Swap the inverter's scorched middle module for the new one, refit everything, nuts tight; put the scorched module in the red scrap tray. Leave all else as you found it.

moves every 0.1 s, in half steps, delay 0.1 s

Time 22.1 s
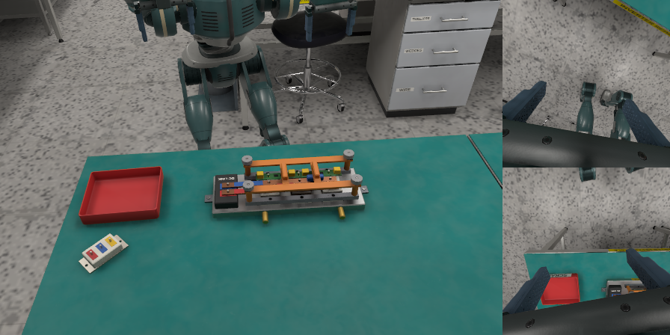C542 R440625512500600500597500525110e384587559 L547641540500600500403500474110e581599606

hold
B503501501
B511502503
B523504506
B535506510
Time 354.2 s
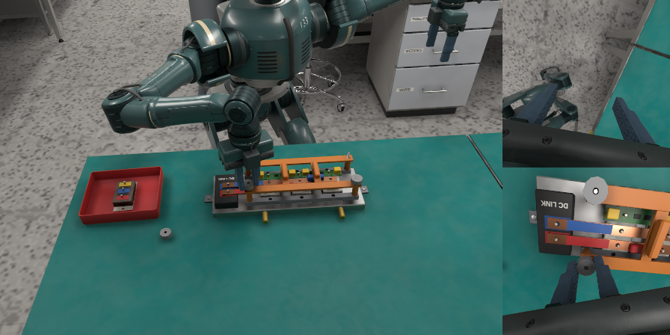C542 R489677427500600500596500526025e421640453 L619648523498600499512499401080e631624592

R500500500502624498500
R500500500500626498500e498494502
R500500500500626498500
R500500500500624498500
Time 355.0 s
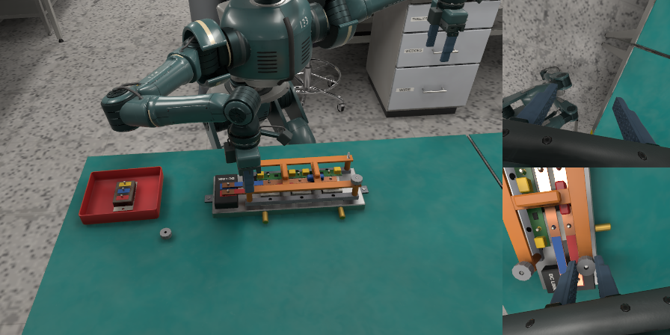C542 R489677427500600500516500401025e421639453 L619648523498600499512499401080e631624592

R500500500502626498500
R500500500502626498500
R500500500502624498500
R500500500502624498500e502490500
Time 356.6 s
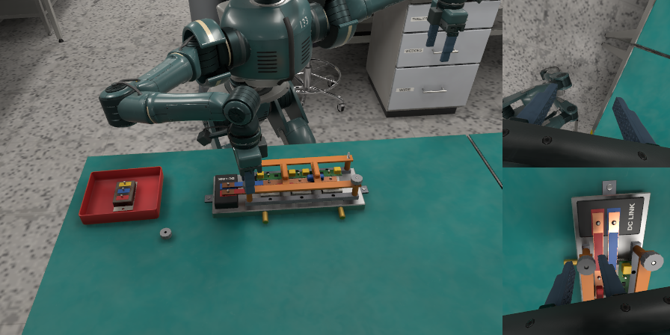C542 R489677427500600500471500596032e421637453 L619648523498600499512499401080e631624592

R500500500500376500500
R500500500500376500500
R500500500498374500500e498498502
R500500500498376500500
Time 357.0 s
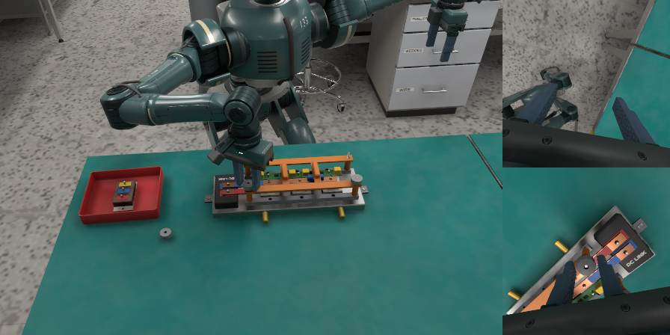C542 R489677427500600500408499539032e421638453 L619648523498600499512499401080e631624592

R500500500500376500500
R500500500500374500500
R500500500500374500500
R500500500500376500500e500498500
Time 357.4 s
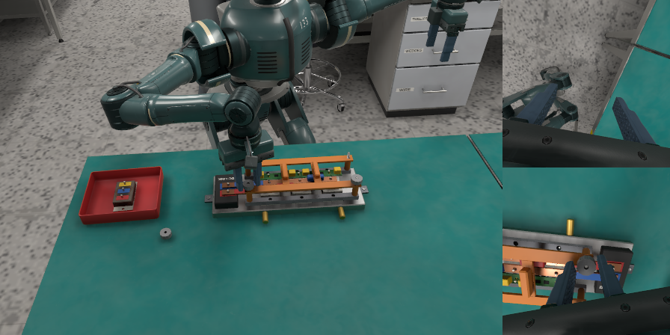C542 R489677427500600500412500452032e421638453 L619648523498600499512499401080e631624592

R500502500500376500500
R500500500498376500500
R500500500498376500500
R500500500500376500500
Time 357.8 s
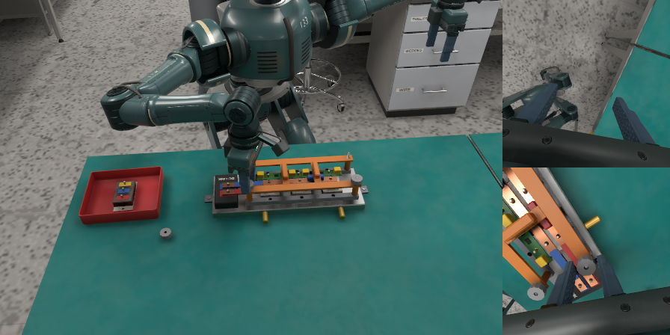C542 R489677427500600500483500402032e421638453 L619648523498600499512499401080e631624592

R500500500500374500500e500500500
R500500500500374500500
R500500500500376500500
R500500500500376500500
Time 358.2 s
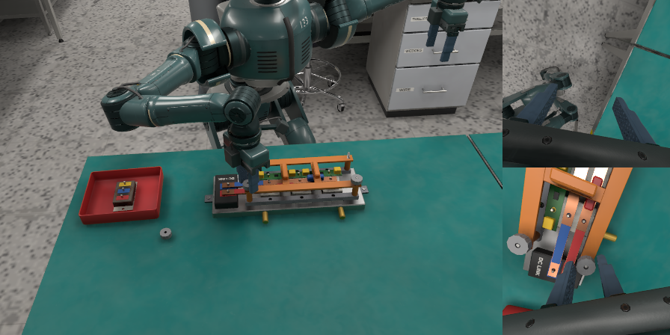C542 R489677427500600500566500425032e421639453 L619648523498600499512499401080e631624592

R500500500500376500500e500500500
R500500500498376500500
R500500500498376500500
R500500500500376500500
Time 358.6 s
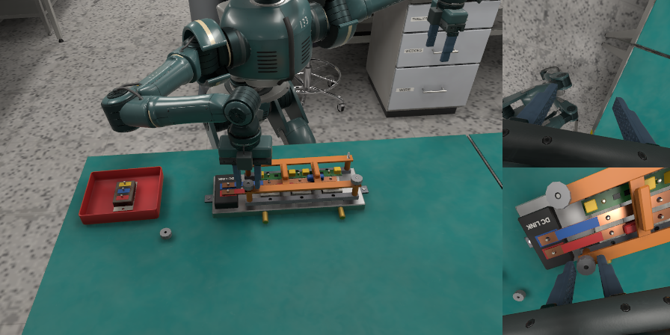C542 R489677427500600500600500505032e421640453 L619648523498600499512499401080e631624592

R500500500500384500500
R500500500500424500500e498496502
hold
hold
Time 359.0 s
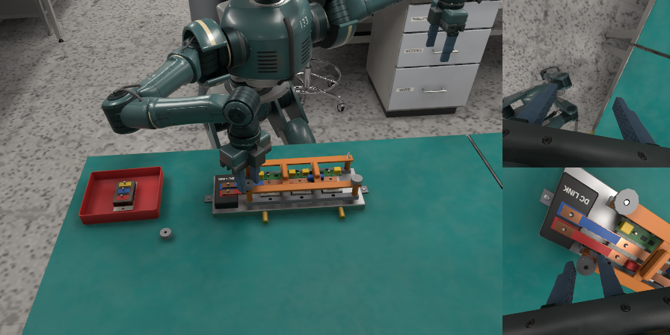C542 R489677427500600500569500572032e421640453 L619648523498600499512499401080e631624592

R500500500500500500500
hold
hold
R500500500500550500489
R500500500500600500500
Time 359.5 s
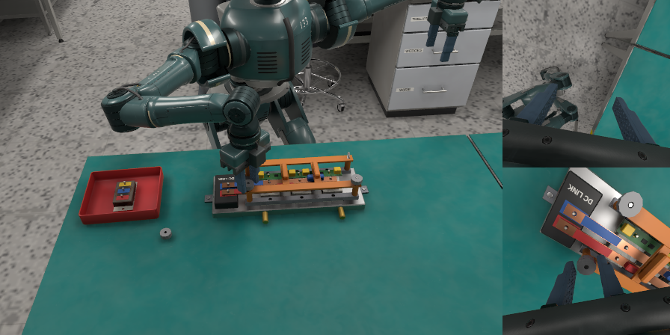C542 R489677427500600500567500574032e421640453 L619648523498600499512499401080e631624592

R500500500502622500500
R500500500502624500493
R500500500500626500500
R500500500500624500500e498492502
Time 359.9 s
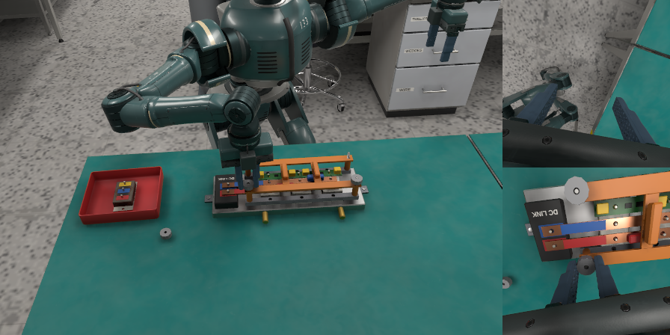C542 R489677427500600500600500504024e421640453 L619648523498600499512499401080e631624592

R500500500502624500500
R500500500502624500500
R500500500502626500500
R500500500500624500500
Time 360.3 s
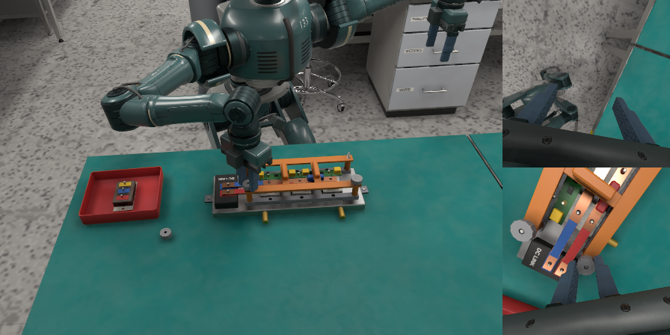C542 R489677427500600500566500425024e421639453 L619648523498600499512499401080e631624592

R500500500500626500500
R500500500502626500500e498490502
R500500500502624500500
R500500500502624500500
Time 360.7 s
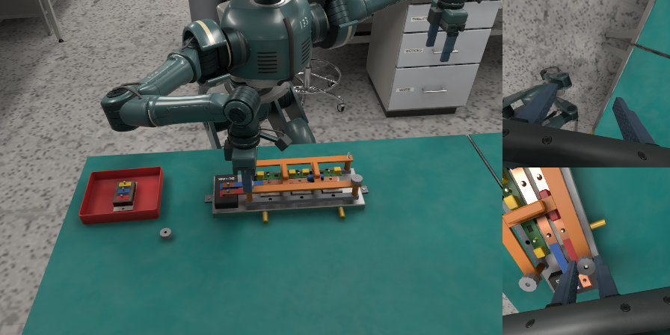C542 R489677427500600500482500402024e421638453 L619648523498600499512499401080e631624592

R500500500502626500500
R500500500502626498500
R500500500502624498500
R500500500502624498500
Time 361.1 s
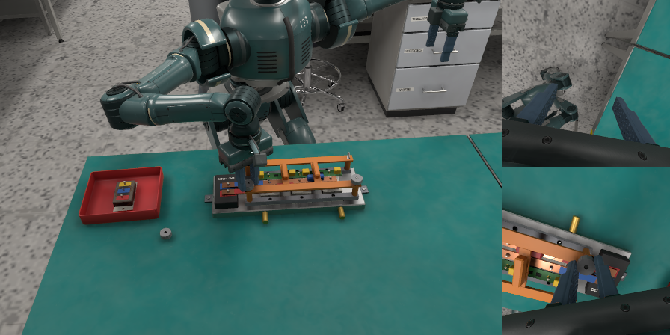C542 R489677427500600500417499444024e421638453 L619648523498600499512499401080e631624592

R500500500502624498500e498496502
R500500500502624498500
R500500500500626498500
R500500500500626498500
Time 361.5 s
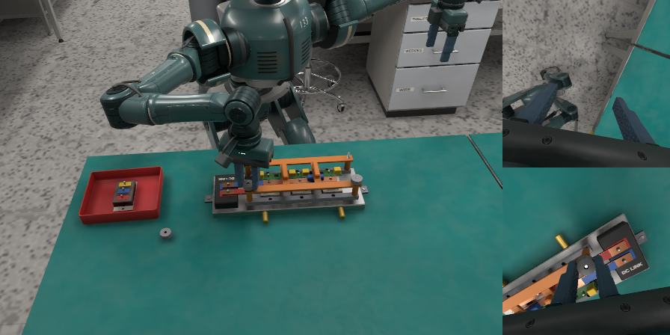C542 R489677427499600500408500539024e421637453 L619648523498600499512499401080e631624592

R500498500500624498500e498494502
R500498500500616500500
R500498500500576500500
R500498500500522500510
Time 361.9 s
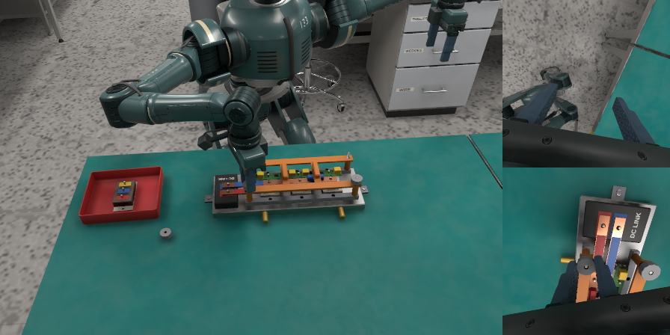C542 R489677427500600500472500596024e421637453 L619648523498600499512499401080e631624592

R500498500500456500507
R500500500500404500500
R500502500500380500500
R500500500500376500500e498496502
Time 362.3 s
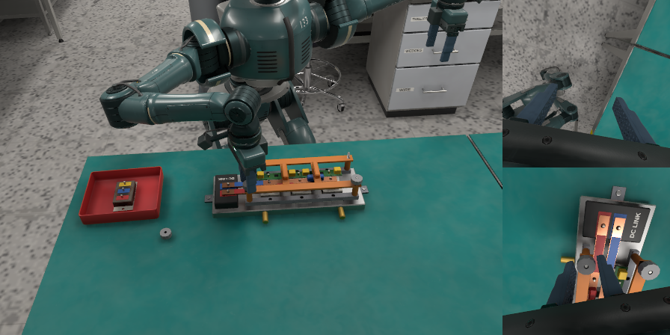C542 R489677427500600500453500588031e421637453 L619648523498600499512499401080e631624592

R500500500498376498500
R500500500498376498500
R500500500500374500500
R500500500500374502500
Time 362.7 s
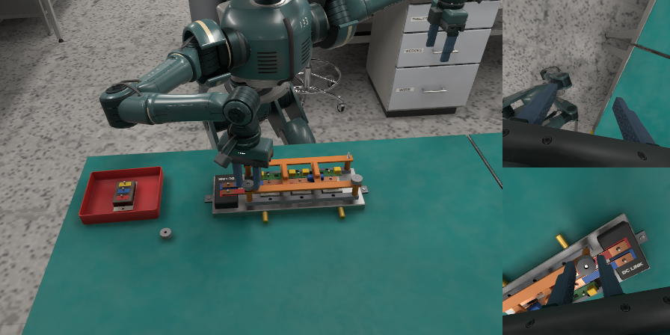C542 R489677427500600500402500518031e421637453 L619648523498600499512499401080e631624592

R500500500498374500500
R500500500498376500500e498496502
R500500500500376500500
R500500500500376500500
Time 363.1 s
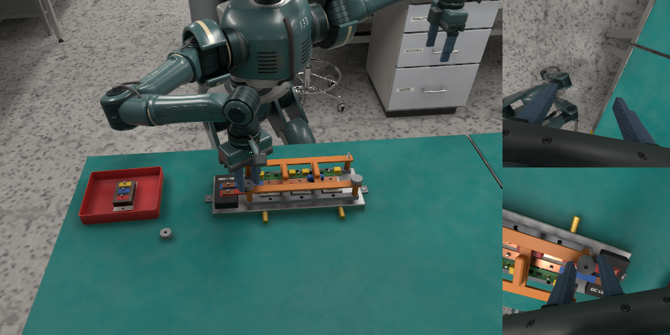C542 R489677427500600500418500443031e421638453 L619648523498600499512499401080e631624592

R500500500500374500500
R500500500498376500500
R500500500500376500500
R498502500500376500500
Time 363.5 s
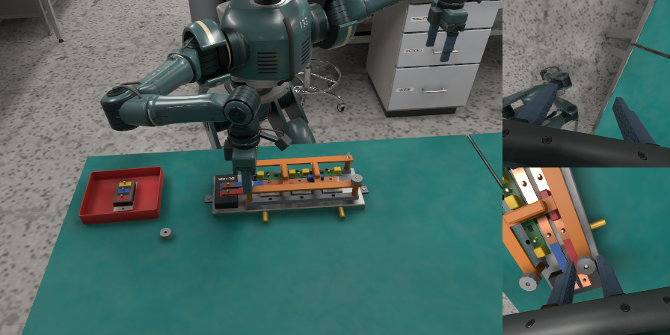C542 R489677427500600500493500400031e421639453 L619648523498600499512499401080e631624592

R500500500500374500500e500498500
R500500500498374500500
R500500500500376500500
R500500500500376500500
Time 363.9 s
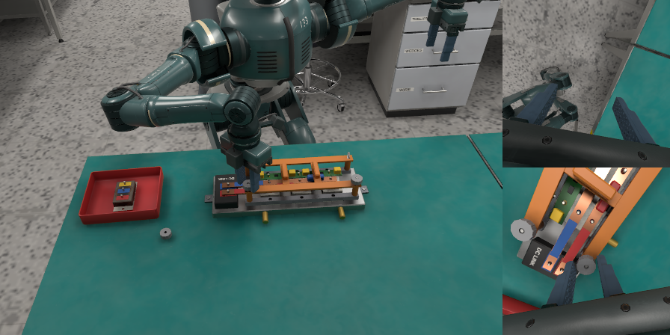C542 R489677427500600500574500433031e421639453 L619648523498600499512499401080e631624592

R500500500500374500500
R500500500498376500500e498498502
R500500500498376500500
R500498500500384500500
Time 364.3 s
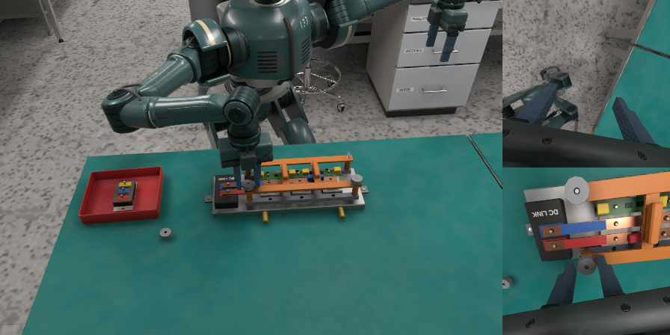C542 R489677427500600500596500527031e421640453 L619648523498600499512499401080e631624592

R500500500500426500500
R500500500500470500500
R500500500
hold
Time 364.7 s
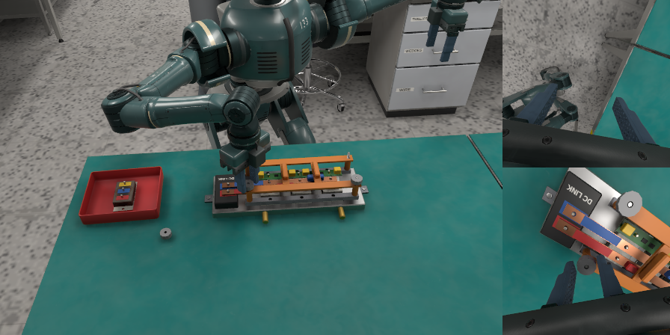C542 R489677427500600500568500573031e421640453 L619648523498600499512499401080e631624592

R500500500500510500489
R500500500500552500500
R500500500500596500500
R500500500500618500500e498492502
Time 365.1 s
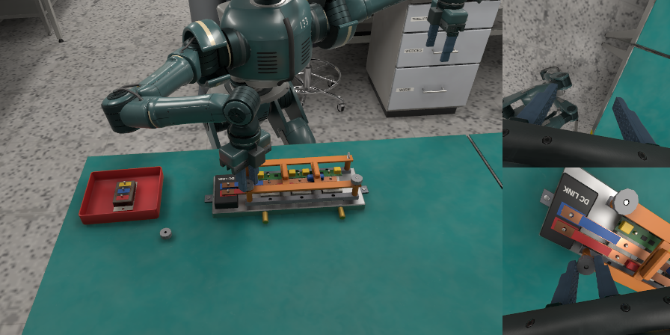C542 R489677427500600500577500563024e421640453 L619648523498600499512499401080e631624592

R500500500502624500500
R500500500502626500495
R500500500502626500500
R500500500500624500500
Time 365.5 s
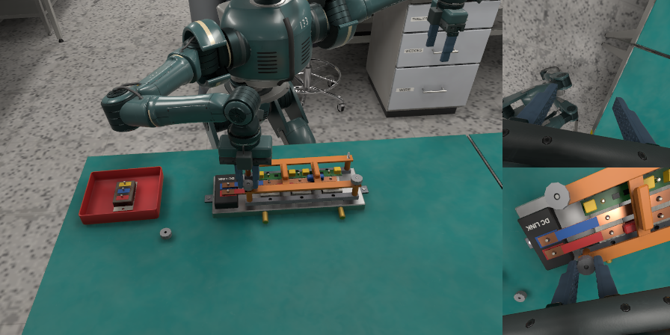C542 R489677427500600500598500481023e421639453 L619648523498600499512499401080e631624592

R500500500500624500500
R500500500502624500500e500496500
R500500500502626500500
R500500500502624500500
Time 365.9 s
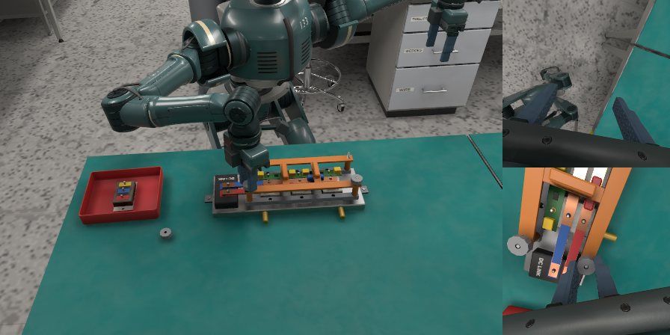C542 R489677427500600500547500412023e421639453 L619648523498600499512499401080e631624592

R500500500502624500500
R500500500502624500500e498492502
R500500500502624500500
R500500500502626500500
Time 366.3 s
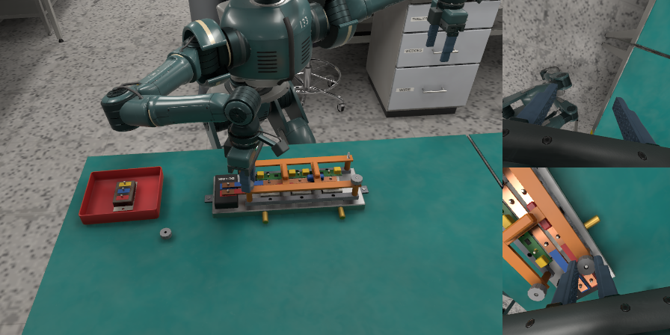C542 R489677427500600500460500408023e421638453 L619648523498600499512499401080e631624592

R500500500502626498500
R500500500502624498500
R500500500502624498500
R500498500500624498500e498494502
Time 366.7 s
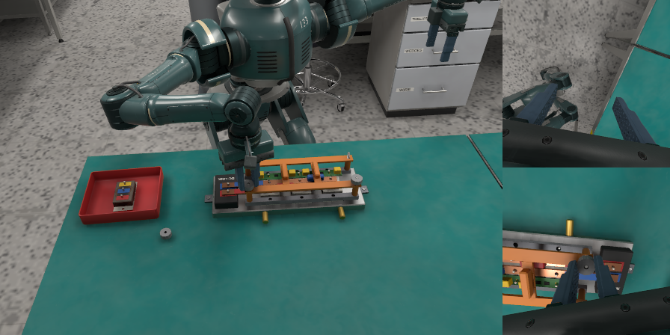C542 R489677427499600500403499475023e421638453 L619648523498600499512499401080e631624592

R500498500500624498500
R500498500500624498500
R500498500500626498500
R500498500500626498500e498496502
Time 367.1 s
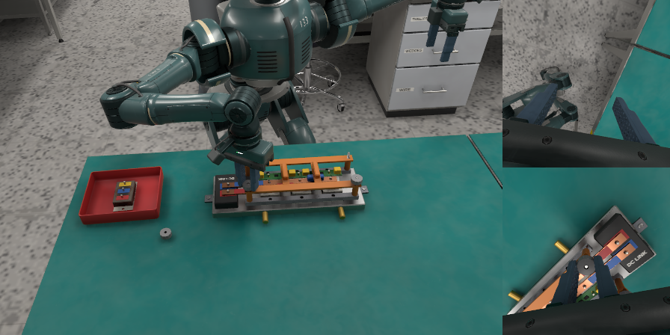C542 R489677427499600500413500550023e421637453 L619648523498600499512499401080e631624592

R500498500500616498500
R500498500500574498500
R500498500500522498510
R500498500500456498508
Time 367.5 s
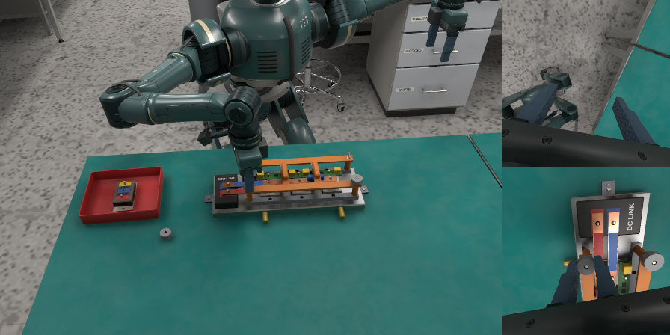C542 R489677427499600500483500599023e421637453 L619648523498600499512499401080e631624592

R500498500500404500500
R500502500500380500500e500500500
R500502500500376500500
R500500500498376500500
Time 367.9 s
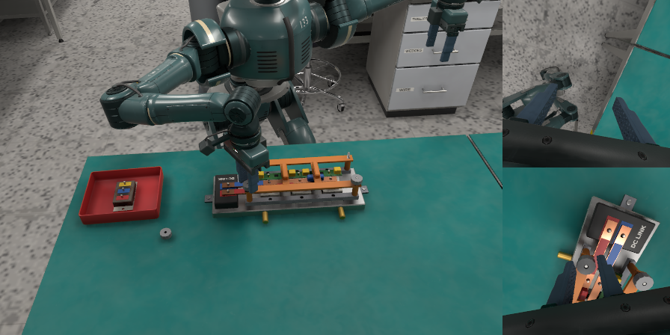C542 R489677427500600500434500576031e421637453 L619648523498600499512499401080e631624592

R500500500498376500500
R500500500500374500500e500500500
R500500500500376500500
R500500500500376500500
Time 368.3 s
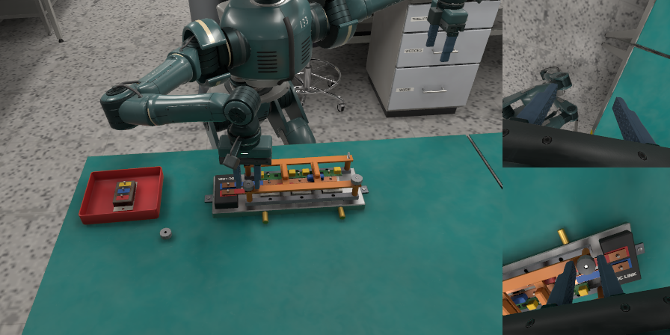C542 R489677427500600500400500496031e421638453 L619648523498600499512499401080e631624592

R500500500500376500500
R500500500500376500500
R500500500498374500500e498496502
R500500500498374500500
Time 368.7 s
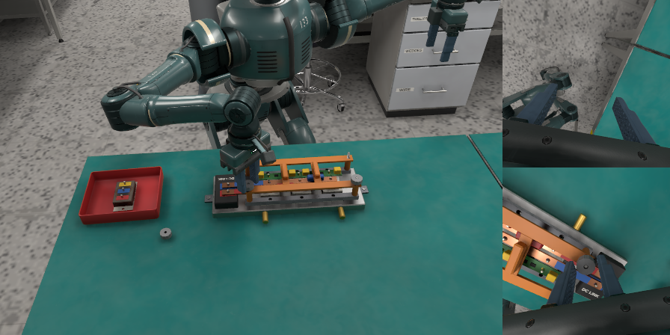C542 R489677427500600500440500420031e421639453 L619648523498600499512499401080e631624592

R500500500500376500500
R500500500500376500500
R500500500500376500500
R500500500500376500500
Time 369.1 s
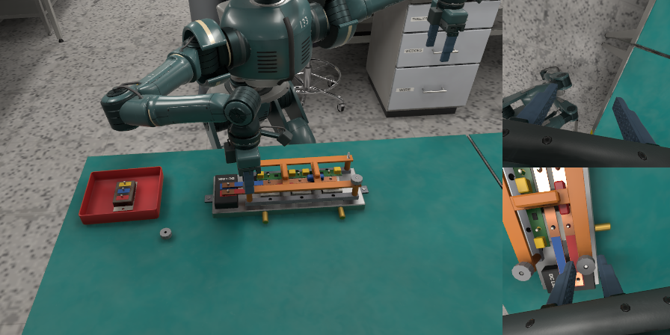C542 R489677427500600500526500403031e421639453 L619648523498600499512499401080e631624592

R500500500500376500500e500500500
R500500500500374500500
R500500500500374500500
R500502500500376500500
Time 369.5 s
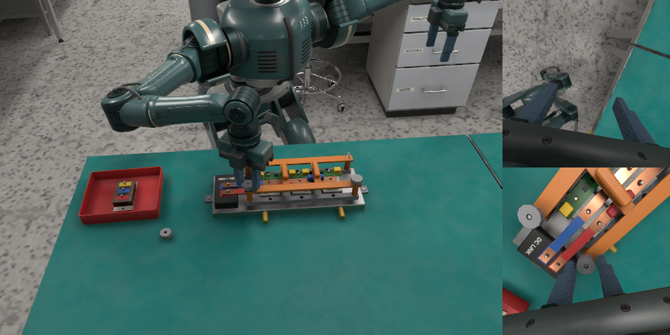C542 R489677427500600500592500461031e421639453 L619648523498600499512499401080e631624592

R500500500498376500500e498498502
R500500500498376500500
R500498500500384500500
R500500500500426500500
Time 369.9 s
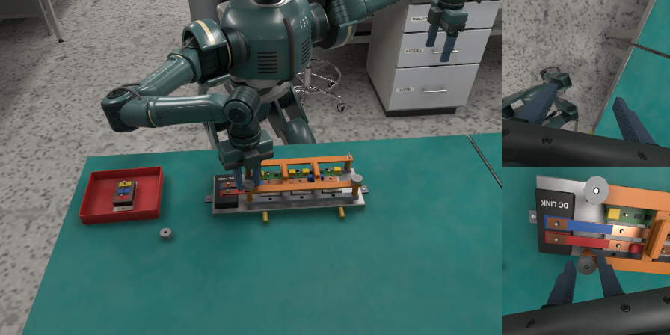C542 R489677427500600499588500547031e421640453 L619648523498600499512499401080e631624592

R500500500500470500500
hold
hold
R500500500500552500489
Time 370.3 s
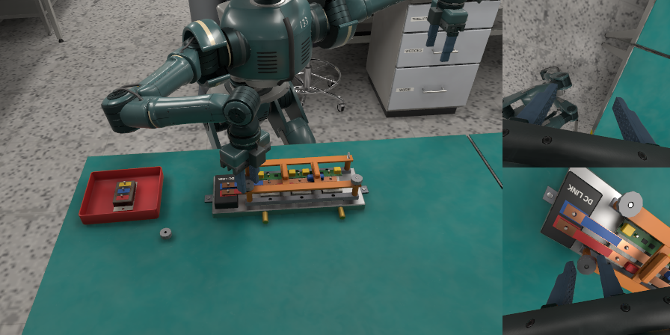C542 R489677427500600500568500574031e421640453 L619648523498600499512499401080e631624592

R500500500500600500500
R500500500500624500500e498494502
R500500500502624500500
R500500500502626500493
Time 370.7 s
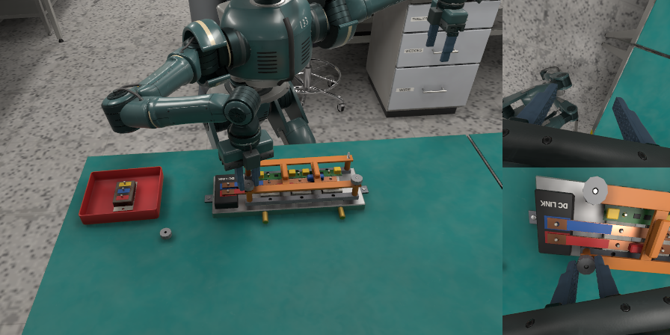C542 R489677427500600500597500526025e421640453 L619648523498600499512499401080e631624592

R500500500500624500504
R500500500500624500500
R500500500500624500500
R500500500502624500500e498492502
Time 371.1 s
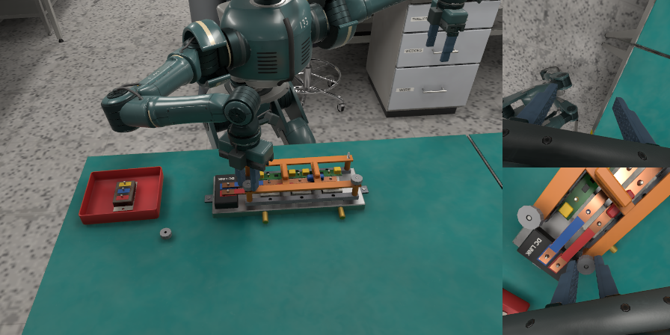C542 R489677427500600500580500440024e421640453 L619648523498600499512499401080e631624592

R500500500502626500500
R500500500502626500500
R500500500502624500500
R500500500502624500500
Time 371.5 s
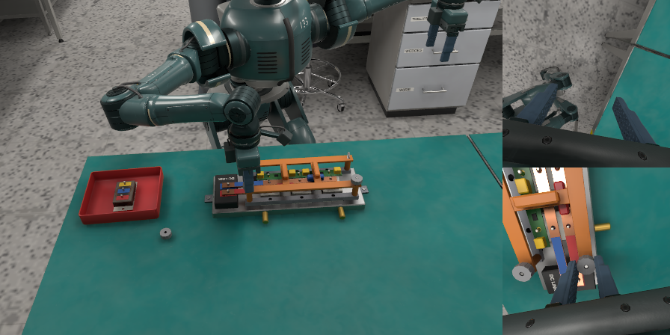C542 R489677427500600499503499400024e421639453 L619648523498600499512499401080e631624592

R500500500502624500500
R500500500502624498500e498492502
R500500500502624498500
R500500500502626498500
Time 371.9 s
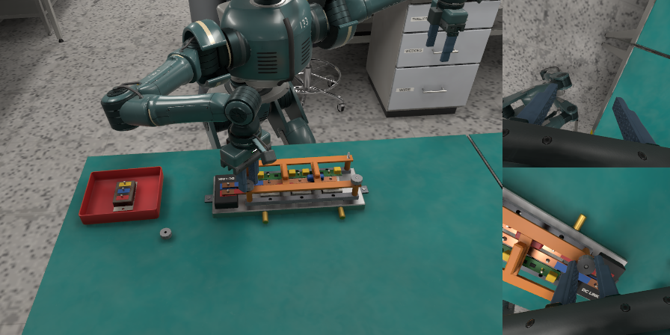C542 R489677427499600500424499435024e421638453 L619648523498600499512499401080e631624592

R500498500500626498500
R500498500500626498500
R500498500500624498500
R500498500500624498500e498494502
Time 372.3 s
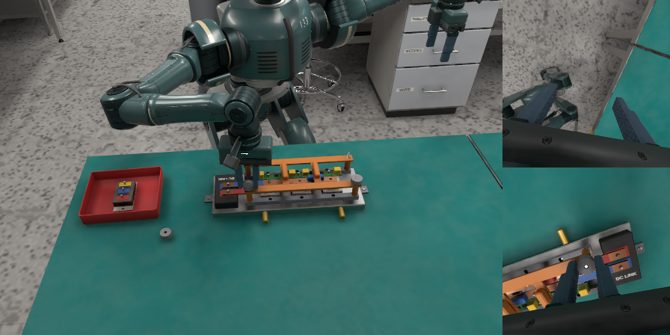C542 R489677427499600500400499508024e421638453 L619648523498600499512499401080e631624592

R500498500500624498500
R500498500500624500500
R500498500500618500500
R500498500500576500500
